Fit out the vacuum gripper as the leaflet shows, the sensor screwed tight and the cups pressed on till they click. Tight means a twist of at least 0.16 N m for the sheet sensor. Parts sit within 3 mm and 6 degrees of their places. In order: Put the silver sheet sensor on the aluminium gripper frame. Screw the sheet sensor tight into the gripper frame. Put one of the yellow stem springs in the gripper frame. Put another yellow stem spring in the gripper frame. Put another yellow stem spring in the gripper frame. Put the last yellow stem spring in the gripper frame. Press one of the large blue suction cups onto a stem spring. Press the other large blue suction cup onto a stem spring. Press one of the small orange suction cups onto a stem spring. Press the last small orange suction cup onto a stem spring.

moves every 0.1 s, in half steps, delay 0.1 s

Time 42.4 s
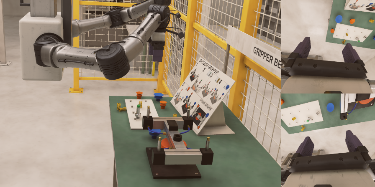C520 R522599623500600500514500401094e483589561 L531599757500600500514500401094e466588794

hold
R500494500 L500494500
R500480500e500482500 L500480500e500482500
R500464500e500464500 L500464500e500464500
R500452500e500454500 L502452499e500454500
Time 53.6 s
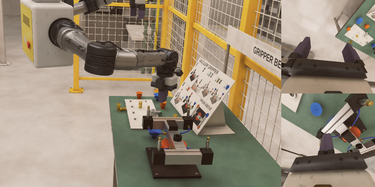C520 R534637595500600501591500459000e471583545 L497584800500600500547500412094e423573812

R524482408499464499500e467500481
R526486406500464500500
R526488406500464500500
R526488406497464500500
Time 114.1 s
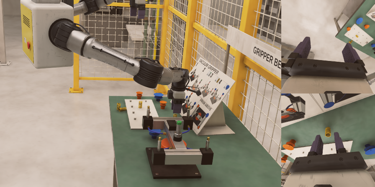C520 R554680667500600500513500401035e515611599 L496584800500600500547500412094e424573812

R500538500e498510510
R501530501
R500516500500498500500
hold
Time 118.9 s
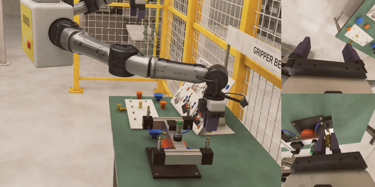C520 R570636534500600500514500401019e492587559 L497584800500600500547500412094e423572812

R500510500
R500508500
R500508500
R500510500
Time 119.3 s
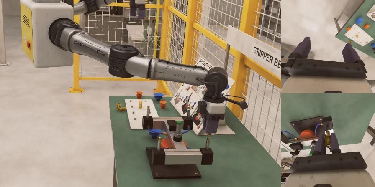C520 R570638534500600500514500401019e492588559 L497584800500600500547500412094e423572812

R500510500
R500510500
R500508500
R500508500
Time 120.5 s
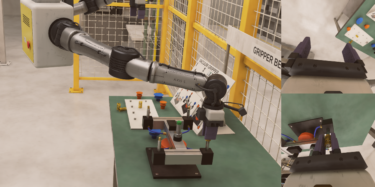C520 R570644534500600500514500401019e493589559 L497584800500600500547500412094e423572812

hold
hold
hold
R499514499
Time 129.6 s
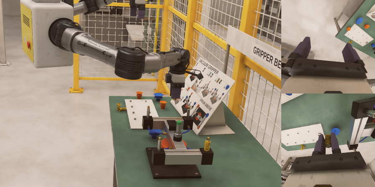C520 R550641624500600500514500401019e496589562 L496584800500600500547500412094e423573812

R547460412
R542478421
R533496435
R519502464
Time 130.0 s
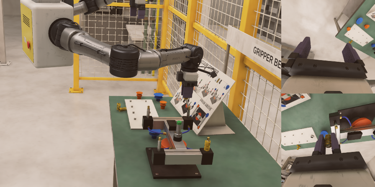C520 R559635606500600500514500401019e492587559 L497584800500600500547500412094e423573812

R506502489
hold
hold
R500500500
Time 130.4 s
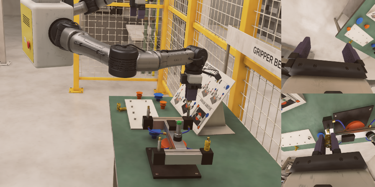C520 R560635603500600500514500401019e492587558 L497584800500600500547500412094e423573812

R500504500
R500508500
R500510500
R500508500
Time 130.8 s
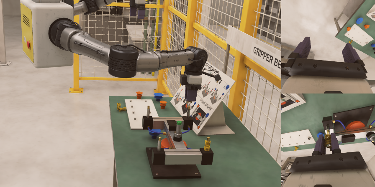C520 R560637603500600500514500401019e492588558 L497584800500600500547500412094e423573812

R500508500
R500510500
R500510500
R500510500
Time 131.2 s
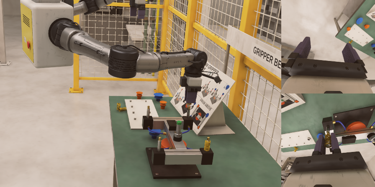C520 R560638603500600500514500401019e492588559 L497584800500600500547500412094e423573812

R500510500
R500510500
R500510500
R500510500
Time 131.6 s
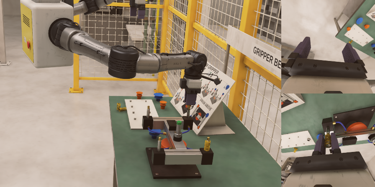C520 R560641603500600500514500401019e492589559 L497584800500600500547500412094e423573812

R500510500
R500508500
R500508500
R500510500
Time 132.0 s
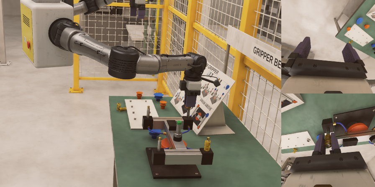C520 R560643603500600500514500401019e492589559 L497584800500600500547500412094e423573812

R500510500
R500510500
hold
hold
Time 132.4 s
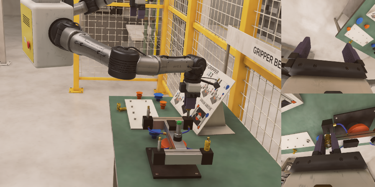C520 R560645603500600500514500401019e492589559 L497584800500600500547500412094e423573812

hold
R500514500
R500528500
R499532501e501502501
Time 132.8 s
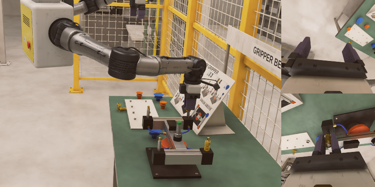C520 R560648603500600500514500401019e493590559 L497584800500600500547500412094e423573812

R500528500e501500501
R500522500e501500501
R500516500500500500515
R500508500500500500514
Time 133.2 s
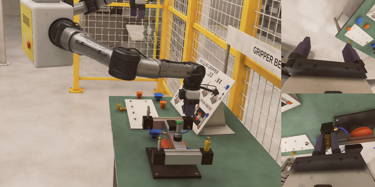C520 R561652603500600500514500401019e493590560 L496584800500600500547500412094e423572812

hold
hold
hold
hold
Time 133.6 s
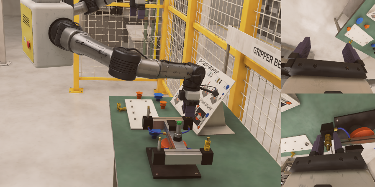C520 R560653603500600500514500401033e493590560 L497584800500600500547500412094e423572812

R500492500
R500460500
R497428503
R488426514500504497500
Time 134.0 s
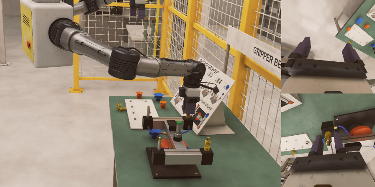C520 R560645604500600500514500401033e492589559 L496584800500600500547500412094e423572812

R476448530500508497505
R455480552500512494500
R438506569500516492500
R431522576502520490500
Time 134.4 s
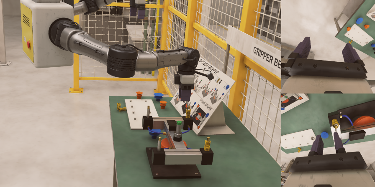C520 R550639616506600500503499400038e490587557 L496584800500600500547500412094e423572812

R432526577502520490500
R432528577499518490497
R432530577499518490500
R431530576499520490500e528514528
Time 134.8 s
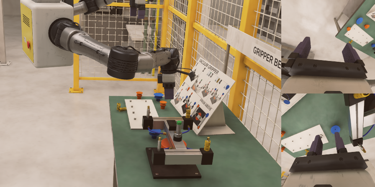C520 R535646632514599498489499401038e493590559 L497584800500600500547500412094e423572812

R432530577499520490507e536516537
R434528576499518490500
R433530575499518490500
R433530575499518490500
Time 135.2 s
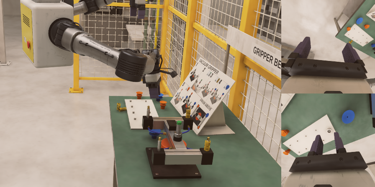C520 R523651647520598495477500403035e501595569 L497584800500600500547500412094e423572812

R431528576498518491500
R431528576498520491500e551544592
R434528576496520490500
R434528573496518490500
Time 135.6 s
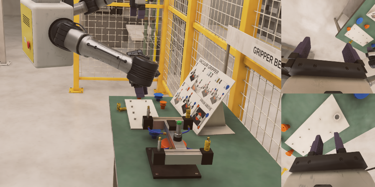C520 R508657663526596489463500407035e512605588 L497584800500600500547500412094e424573812

R431530576496518490500
R431530576496520490500
R431528576495520491500e510552631
R430528574495518491500e507530636
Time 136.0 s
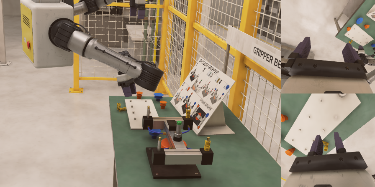C520 R493663679531593482450500413035e516618615 L496584800500600500547500412094e424573812

R434528573495518491500e502516636
R442534564496516493500e493514617
R454536550496512496500e483522588
R473524527499508499500e485518546
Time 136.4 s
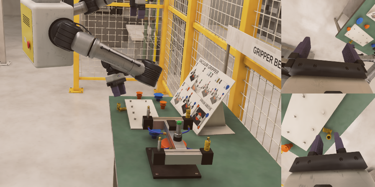C520 R480671694534591475440500420035e515622640 L496584800500600500547500412094e423572812

hold
R500500497500500500500
hold
R500502500500500500494
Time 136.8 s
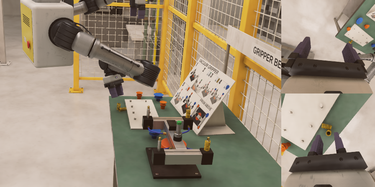C520 R480672694534591474440500420035e514623642 L497584800500600500547500412094e423572812

R510520493
R519540485
R516550488500500500504
R504550496500498500515
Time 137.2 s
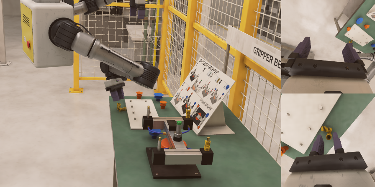C520 R483679692534591474439500421028e514625638 L497584800500600500547500412094e423572812

R499544501
R499534501
R500518500
R500506500500500500493
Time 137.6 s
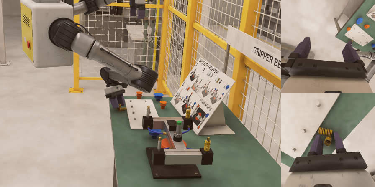C520 R482686692534591474440500420044e512629638 L497584800500600500547500412094e423572812

hold
R500500500501500501460
R500500500501500501460
R500500500500500500464
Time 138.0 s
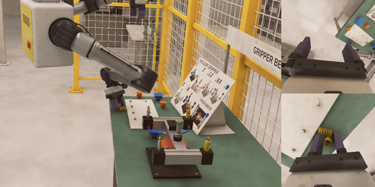C520 R482686692533591475440500420027e512629637 L497584800500600500547500412094e423572812

hold
hold
hold
R501494499e506492503
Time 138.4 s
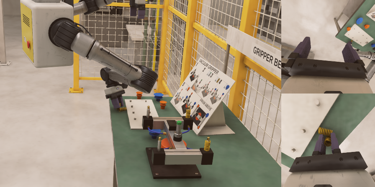C520 R482686692533591474440500420018e512629638 L497584800500600500547500412094e423572812

R503462497e513478502
R507432493500498500500e519466494
R521434476500490500500e523456469
R539452454500480500500e524450440
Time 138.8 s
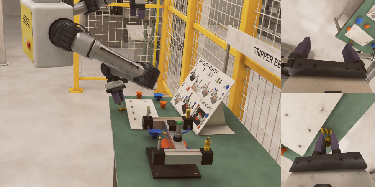C520 R485674689535591477444500417018e516622635 L497584800500600500547500412094e423572812

R554464435500472500500e523444412
R562470425500468500500e517440393
R563472421500468500500e506436384
R562472422499466499500e495438378
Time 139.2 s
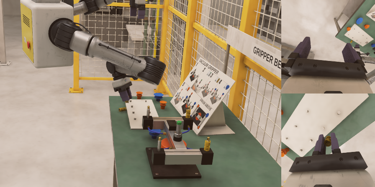C520 R497668675539591484462500407018e519609613 L497584800500600500547500412094e423573812

R561472421499466499500e482438370
R559472419500466500500e466442367
R559472419500466500500e452444363
R558472418500464500500e436448369
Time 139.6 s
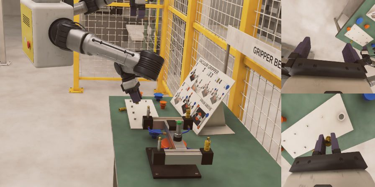C520 R510662658542591495487500401018e512597585 L497584800500600500547500412094e423572812

R555470418500464500500
R551470416500464500500
R550470415500464500500
R547470415500464500500
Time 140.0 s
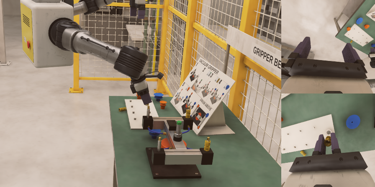C520 R521656639541591506514500401018e493588559 L497584800500600500547500412094e423572812

R544470414500464500500
R540470416499462499500
R535470414499462499500
R531472412500462500500e413498457
